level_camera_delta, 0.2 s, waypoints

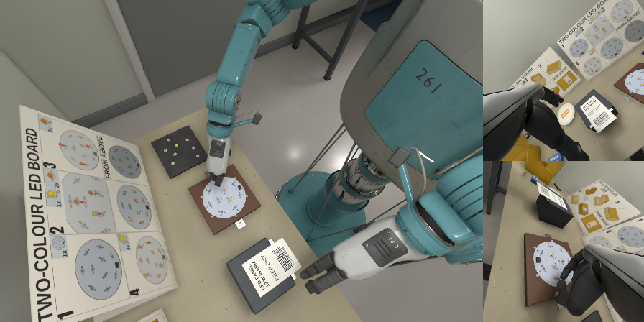R -29 647 282, -1 100 0, -21 0 -98, 0, tips 17 36 107, 19 54 108, 7 45 65. L 176 438 44, 0 100 0, 85 0 53, 96, tips 15 12 123, 21 -106 124, 4 -106 125. Base. Camera 1484, 4 89 45, 100 -4 0

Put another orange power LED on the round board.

R525506483499495499500t500504498i501496498m500500500 L500500500 B500500500
